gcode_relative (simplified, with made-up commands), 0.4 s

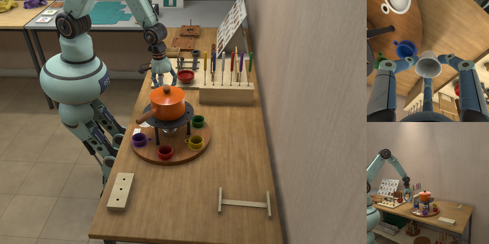R 413 -176 117, 9 -4 -100, 1 100 -4, 47, tips 0 -31 146, 27 16 146, -28 16 146. Base. Camera 631 -1383 882, -9 78 -62, 100 9 -3

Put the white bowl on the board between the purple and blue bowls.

G91 G1 X-59.5 Y-58.6 Z-13.7 A0.0 B0.0 C0.0 S31.9
M100 (base) -0.3 0.1 0.0
